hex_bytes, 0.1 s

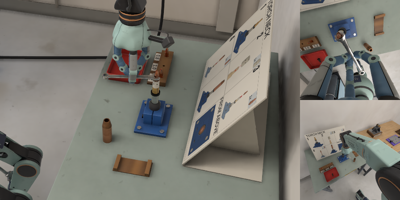R -17 751 898, 1 100 -7, -81 -3 -58, 3, tips 0 -6 146, 14 10 147, -6 3 145. Camera 907, 2 68 73, 100 -4 0

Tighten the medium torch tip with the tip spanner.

7ED7F07FE7F97FC872D64800800800800800800800800800
